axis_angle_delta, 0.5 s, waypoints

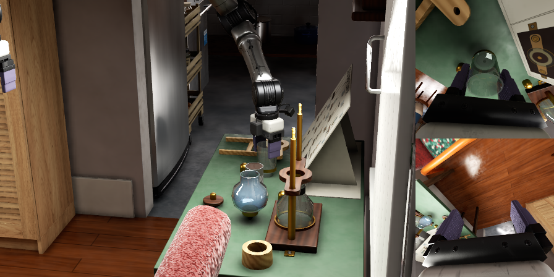R 537 12 379, 0 0 -100, 0 -100 0, 94. L -7 505 79, 0 1 -100, 51 86 1, 57. Base. Camera 1733 1199 845, -83 -42 -36, -44 90 -3

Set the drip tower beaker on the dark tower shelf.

left position: 1.7 0.4 4.9; gripper: 4.5
base: 0.0 0.0 0.0
